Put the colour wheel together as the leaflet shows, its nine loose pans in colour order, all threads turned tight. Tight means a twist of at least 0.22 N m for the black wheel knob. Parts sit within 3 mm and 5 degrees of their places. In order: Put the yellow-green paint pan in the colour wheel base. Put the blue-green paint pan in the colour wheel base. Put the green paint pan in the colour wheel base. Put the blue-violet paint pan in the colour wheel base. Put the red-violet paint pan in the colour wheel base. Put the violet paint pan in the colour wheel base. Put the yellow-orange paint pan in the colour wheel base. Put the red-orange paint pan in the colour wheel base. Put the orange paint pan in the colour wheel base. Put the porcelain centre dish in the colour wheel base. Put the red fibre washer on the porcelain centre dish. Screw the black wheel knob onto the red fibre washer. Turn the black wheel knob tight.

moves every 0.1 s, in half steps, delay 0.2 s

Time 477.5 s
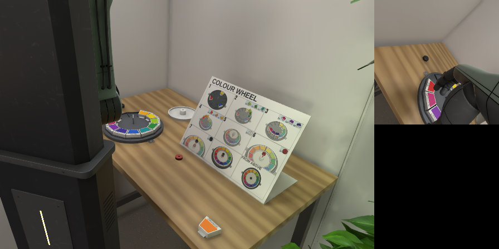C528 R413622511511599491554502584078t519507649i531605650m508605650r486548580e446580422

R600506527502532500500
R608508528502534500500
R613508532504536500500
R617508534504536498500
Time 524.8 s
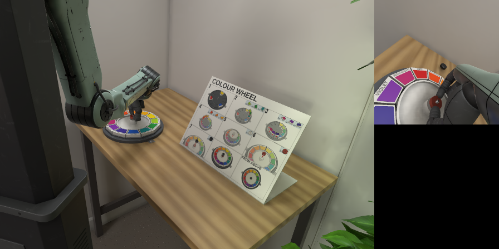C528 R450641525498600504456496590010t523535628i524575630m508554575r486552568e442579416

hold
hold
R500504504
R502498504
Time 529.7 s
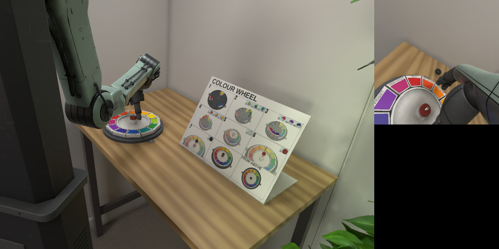C528 R450630525498600504456496590115t520488648i531624649m508624650r486548579e442579416

R468478560498508498500t500512500i500490500m500489500
R458492581498512498500t500511500i500490500m500490500
R451504596498514498500t500510500i500490500m500490500
R447510606498516500500t500505500i500496500m500495500
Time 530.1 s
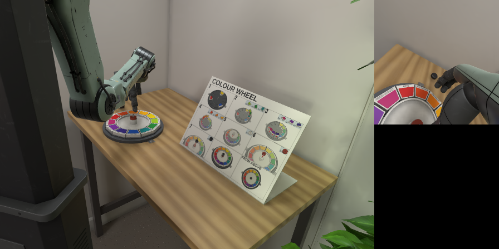C528 R444626537499600502462498592088t520503649i530611650m508610650r486548579e442576426

R447516604500516500500t500504500i500496500m500495500
R451520596502516500500t500501500i500499500m500499500
R454524585502514500500t500505500i500497500m500498500r500500498
R461528575502512500500t500501500i500499500r500500501
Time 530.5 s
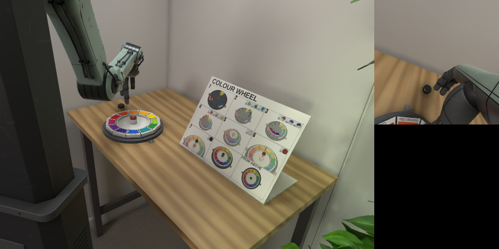C528 R434629557500600499472501596076t520509649i530605650m508604650r486548579e441571441

R468530560502510500500r500500501
R479532540i500499500m500499500
R491532519504504500500
R498520504
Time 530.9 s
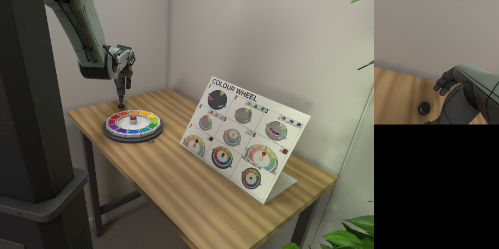C528 R425636573500600499480501598073t520511649i530603650m508603650r486548580e436560461

R500506498502500500500
hold
hold
hold
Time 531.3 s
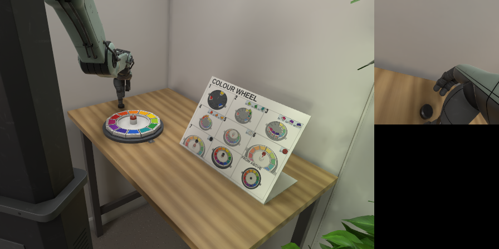C528 R425639573500600500481500598073t520511649i530603650m508602650r486548580e436559462

R502504500
R502514500t500503500i500497500m500496500
R502526500t500507500i500493500m500493500
R500534500t500510500i500490500m500490500
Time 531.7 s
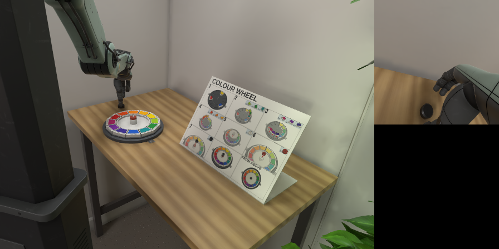C528 R425640573500600500481500598072t520511649i530602650m508602650r486548580e436559462

R500534500t499511500i500489500m500489500
R500524500t499510500i500489500m500489500
R500516500t500509500i500489500m500489500
R500506500t500509500i500489500m500489500
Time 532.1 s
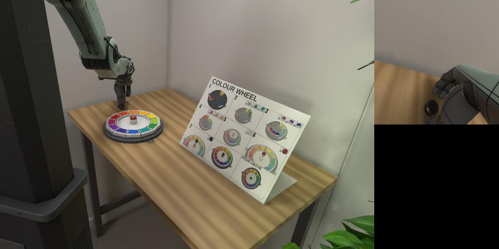C528 R425647573500600500481500598046t519523649i530589650m508588650r486548580e436556466

Rt500510500i500489500m500489500
Rt500511500i500494500m500495500
Rt500501500m500495500
Rt501508497i499495498m500496498r500500498
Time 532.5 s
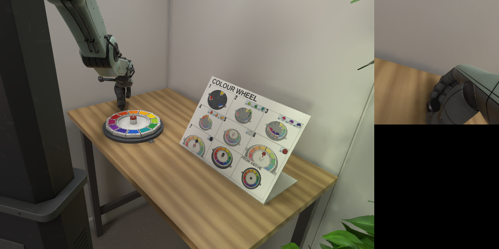C528 R425648573500600500481500598027t519531649i531578650m508577650r486548580e436555466

Rt502517494i499490497m499492496r500500496
R500496500t503522493i499489496m499491495
R500488500t502517495i499491497m500494497r500500496
R500478500t502517496i498489497m500494498r500500497
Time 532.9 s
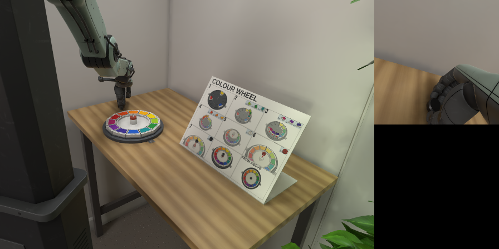C528 R425648573500600500481500598023t519534648i531577650m507574649r486548577e436555466

R500470500r500500497
R500466500r500501497
R500470500
R500480500r500501497
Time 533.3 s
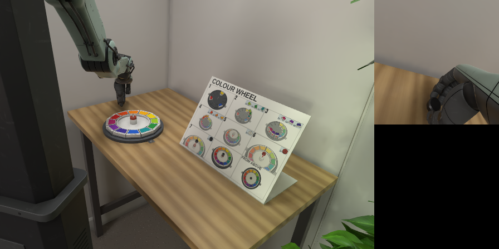C528 R425643573500600500481500598023t519534648i531578650m508574649r486548573e436558463

hold
Rr500501497
hold
B499500500
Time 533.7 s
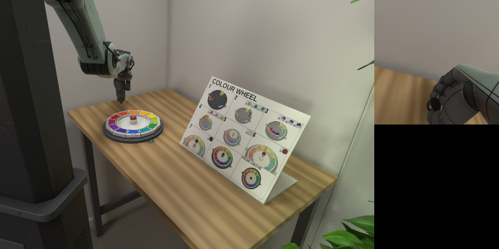C528 R425639573500600500481500598022t519534648i531578650m508574649r486550570e436559462

Rr500502499 B491500500
B479500500
B470500500
B471500500
